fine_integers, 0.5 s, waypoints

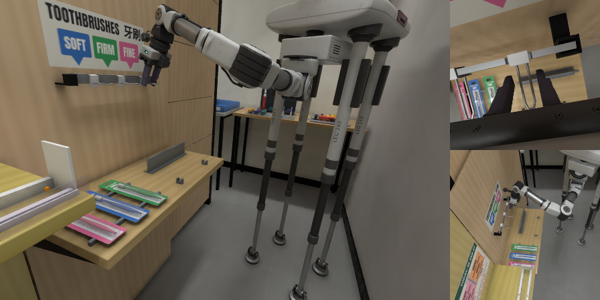R 693 -336 1076, 19 -35 -92, -89 -46 -1, 36. Base. Camera 1021 472 1120, -63 -70 -33, -75 65 7
69338,-33644,107593,24730,-15059,5138,3576,0,0,0

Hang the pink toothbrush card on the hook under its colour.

66606,-25715,107317,24731,-15050,5127,3576,11,-5,0
